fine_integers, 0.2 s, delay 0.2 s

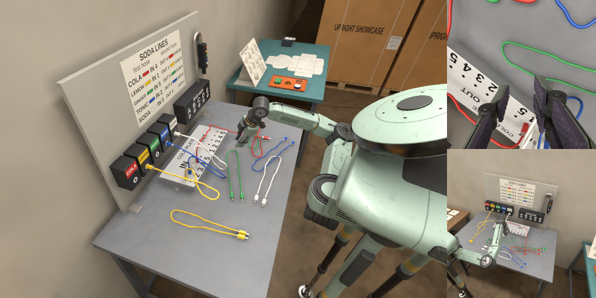R 689 -227 153, 40 0 -92, -71 64 -31, 32. Base. Camera 247 582 915, 41 -62 -66, -84 -54 -1
68914,-22688,15323,-11734,25009,-2467,3176,0,0,0

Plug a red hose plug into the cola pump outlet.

68414,-27531,15253,-3336,28072,-650,3178,-5,1,0
